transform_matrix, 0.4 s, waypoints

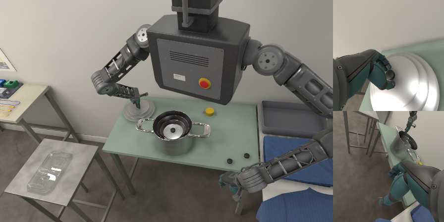R -241 -246 214, -7 -15 -99, 46 87 -17, 79, tips 15 0 124, 21 93 125, 4 94 126, -12 94 122. L 186 569 58, 0 -2 -100, -64 -77 2, 40, tips 15 -20 124, 24 -75 125, 6 -75 125, -10 -40 66. Base. Camera -692 -292 1171, 58 40 -71, 47 -87 -11
right matrix: -0.884 0.462 -0.073 -0.241 0.468 0.871 -0.152 -0.246 -0.007 -0.168 -0.986 0.214; gripper: 0.079; thumb: 0.015 0.000 0.124; index: 0.021 0.093 0.125; middle: 0.004 0.094 0.126; ring: -0.012 0.094 0.122
left matrix: 0.768 -0.641 -0.003 0.186 -0.641 -0.768 -0.017 0.569 0.009 0.015 -1.000 0.058; gripper: 0.040; thumb: 0.015 -0.020 0.124; index: 0.024 -0.075 0.125; middle: 0.006 -0.075 0.125; ring: -0.010 -0.040 0.066
base: 0.000 0.000 0.000

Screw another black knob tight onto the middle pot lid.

right matrix: -0.884 0.462 -0.073 -0.241 0.468 0.871 -0.152 -0.246 -0.006 -0.168 -0.986 0.213
left matrix: 0.949 0.315 0.004 0.187 0.315 -0.949 -0.009 0.570 0.001 0.009 -1.000 0.058; thumb: 0.015 -0.019 0.124; index: 0.023 -0.075 0.125; middle: 0.007 -0.075 0.125
